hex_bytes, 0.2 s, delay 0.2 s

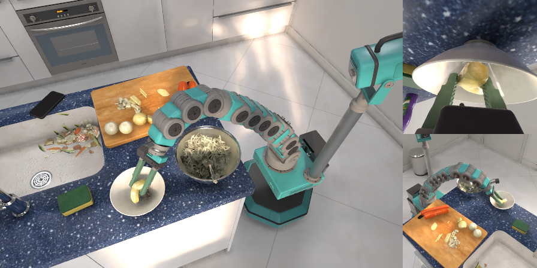R -202 773 386, -44 73 -52, 79 5 -61, 35. Camera 1695, 0 79 61, 100 0 0

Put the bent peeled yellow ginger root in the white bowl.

82C805843800800800A13
